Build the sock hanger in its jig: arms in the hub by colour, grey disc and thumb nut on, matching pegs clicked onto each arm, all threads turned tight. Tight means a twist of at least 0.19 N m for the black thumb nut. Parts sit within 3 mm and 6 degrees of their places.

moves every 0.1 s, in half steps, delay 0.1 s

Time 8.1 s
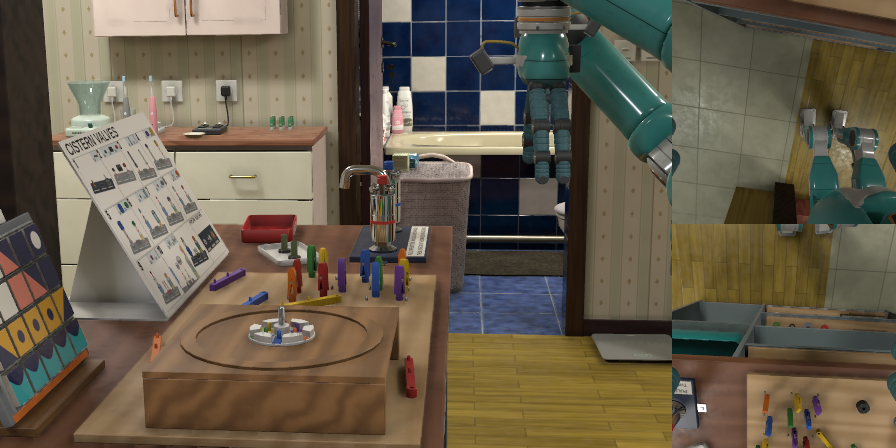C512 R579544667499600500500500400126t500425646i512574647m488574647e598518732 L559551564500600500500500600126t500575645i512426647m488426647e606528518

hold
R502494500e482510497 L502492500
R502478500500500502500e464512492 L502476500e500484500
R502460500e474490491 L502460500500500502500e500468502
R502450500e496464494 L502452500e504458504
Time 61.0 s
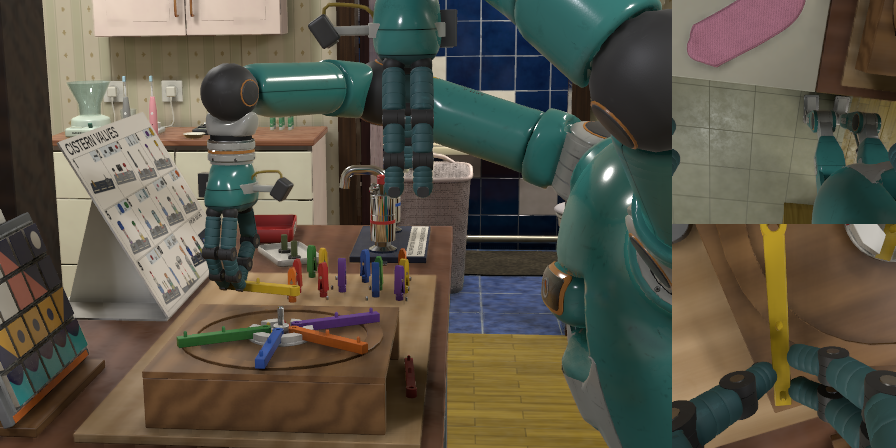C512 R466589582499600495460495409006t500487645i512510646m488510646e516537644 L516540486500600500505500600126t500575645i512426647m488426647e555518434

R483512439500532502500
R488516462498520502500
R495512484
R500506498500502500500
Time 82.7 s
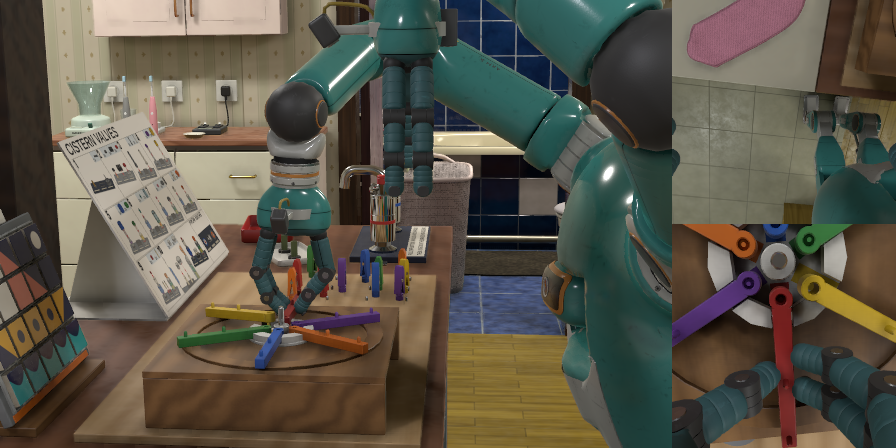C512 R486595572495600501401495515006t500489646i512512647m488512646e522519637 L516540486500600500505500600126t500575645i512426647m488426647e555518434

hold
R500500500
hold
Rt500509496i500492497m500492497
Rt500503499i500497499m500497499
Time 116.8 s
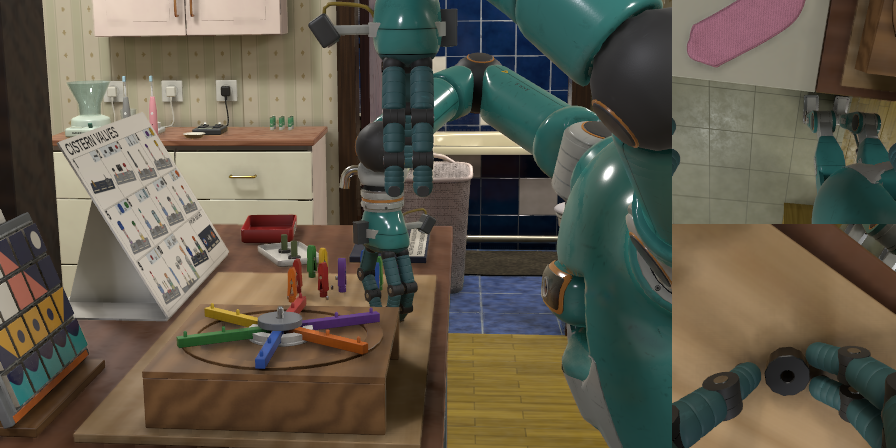C512 R515612625500600500550500414027t500478645i512521647m488523647e556538685 L516540486500600500505500600126t500575645i512426647m488426647e555518434

Rt500505500i500494500m500495500
Rt500499500i500499499m500495500
Rt500503499i500497498m500498499
R500494500t500507497i500494497m500496498
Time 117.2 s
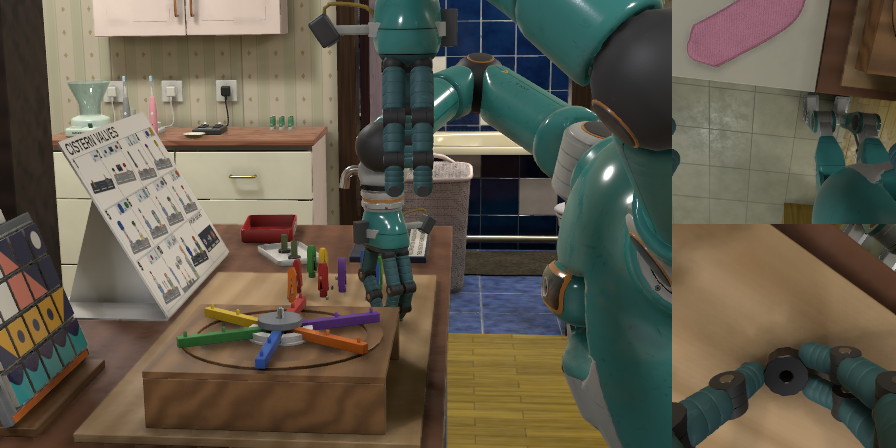C512 R515612624500600500550500414021t500480646i512517647m488518647e556538685 L516540486500600500505500600126t500575645i512426647m488426647e555518434

R500486500t500511496i500492497m500494497
R500472500t500509497i500494498m500495498
R500464500
R500462500
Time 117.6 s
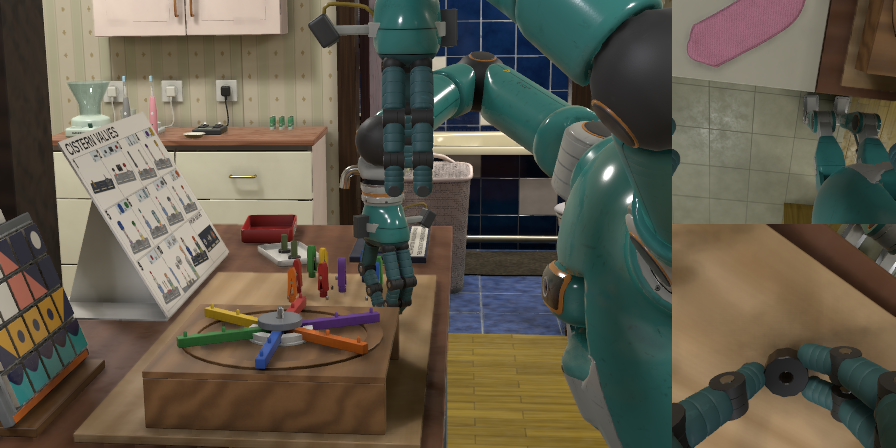C512 R516609624500600500550500414019t500481645i512516646m488518646e557537686 L516540486500600500505500600126t500575645i512426647m488426647e555518434

R500466500i500493498m500494498
R500480500500500500500
hold
Rt500509497
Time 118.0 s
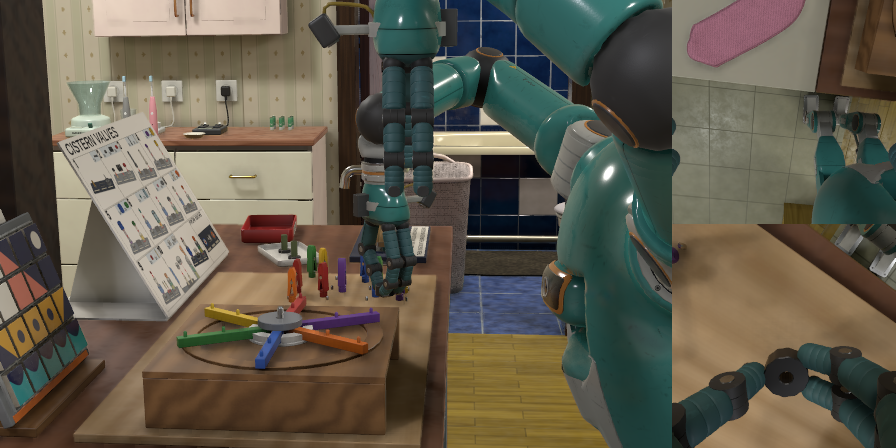C512 R516602625500600500550500413019t500481645i512516646m488518646e558535686 L516540486500600501505500600126t500575645i512426647m488426647e555518434

hold
R498498496500496500500m500493498
R491484480500482500500i500492498
R480470459500464500500t500510497
R467466433500444500500
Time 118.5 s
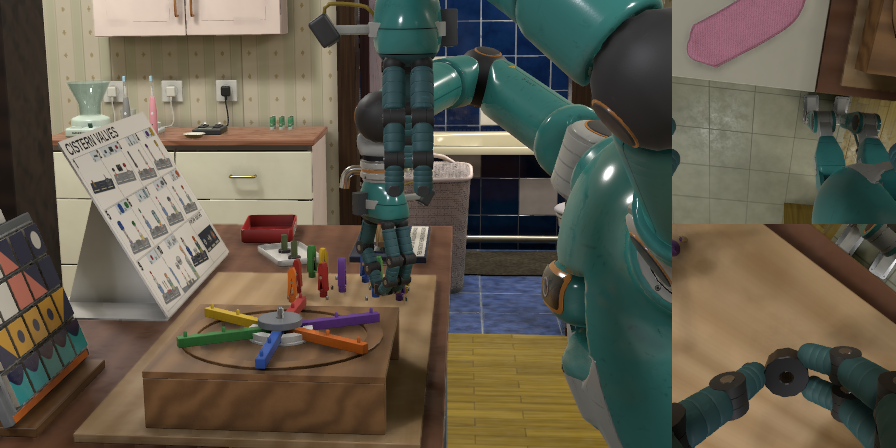C512 R515601623500600500555500416019t500481645i512516646m488518646e557535685 L516540486500600500505500600126t500575645i512426647m488426647e555518434

R458466416500430500500e419476441
R456466408500426500500m500492497e419474431
R456468406498424500500t500510496
R456474406498424500500i500491497
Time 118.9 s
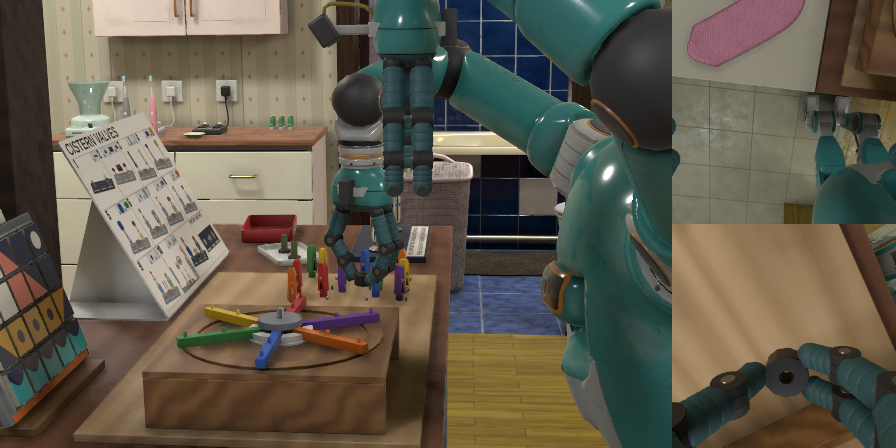C512 R507594606500600501587500451019t500481645i512516647m488518646e541530673 L516540486500600500505500600126t500575645i512426647m488426647e555518434

R456476408500424500500
R454476408500422500500e438496415
R454478406498422500500e446496412
R456480404498424500500
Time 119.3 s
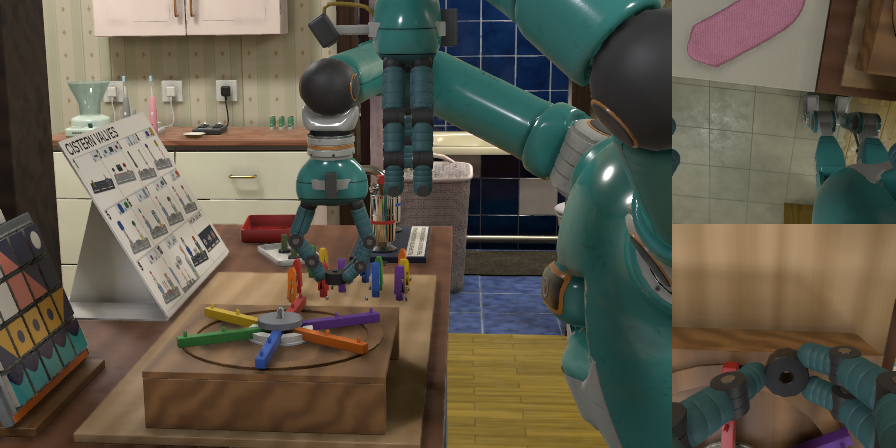C512 R497588586501600500600499506019t500481645i512516647m488518646e525529656 L516540486500600500505500600126t500575645i512426647m488426647e555518434

R456482406498424500500
R456488410500426500500
R458494416500432502500e472510413
R471504435498448502500e481508431
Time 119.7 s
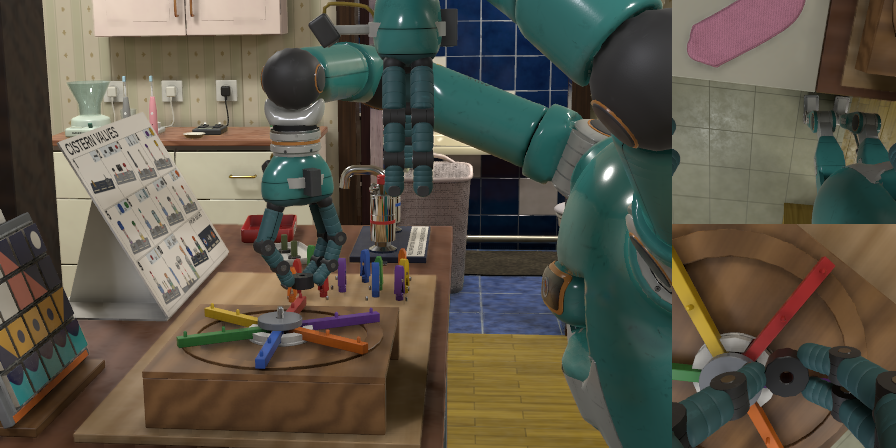C512 R488584566501600500581499559019t500481645i512516647m488518646e515531635 L516540486500600500505500600126t500575645i512426647m488426647e555518434

R482514461498466502500e488512460
R491514484500482500500e493512482
Re500500496
R500500500
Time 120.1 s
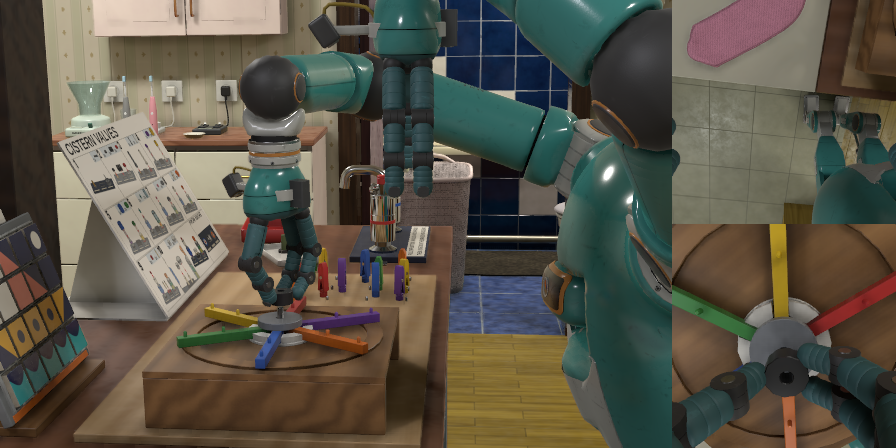C512 R483586556501600500561499579019t500481645i512516647m488518646e512533625 L516540486500600500505500600126t500575645i512426647m488426647e555518434

hold
hold
R498502500500500502500
hold
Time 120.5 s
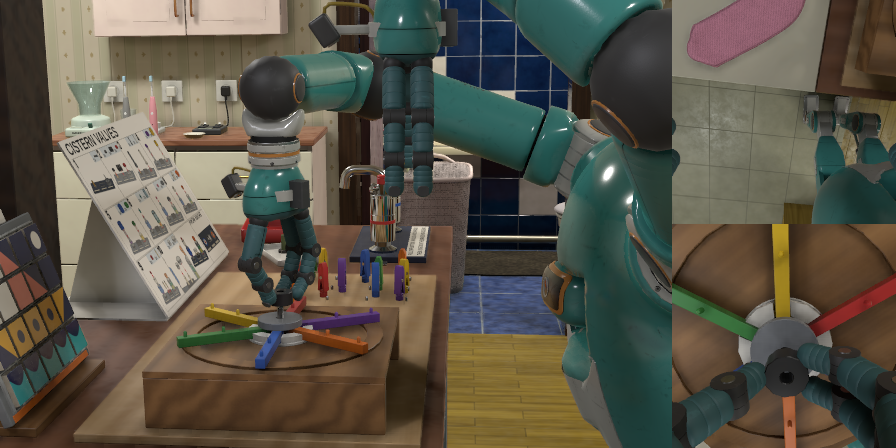C512 R483586556501600500561499579019t500481645i512516647m488518646e512533625 L516540486500600500505500600126t500575645i512426647m488426647e555518434

R498506502
R500508502
R500510500
R500508500
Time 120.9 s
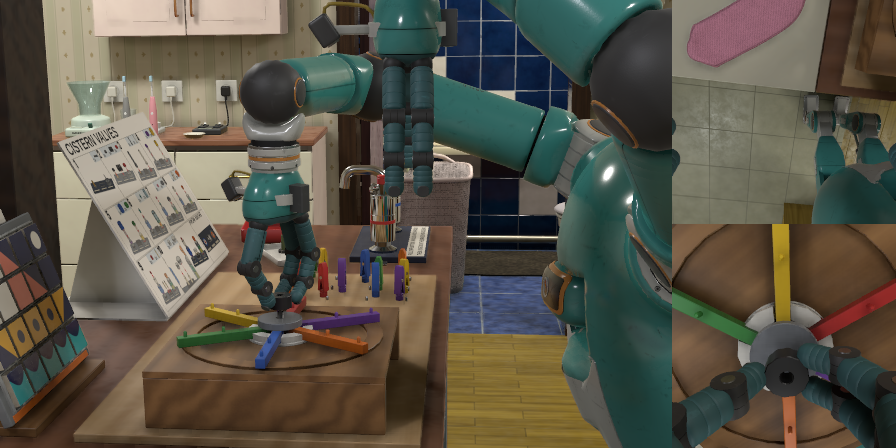C512 R483587556500600500561500579019t500481645i512516647m488518646e512534625 L516540486500600500505500600126t500575645i512426647m488426647e555518434

hold
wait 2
R500502500
R500504500
R500508500
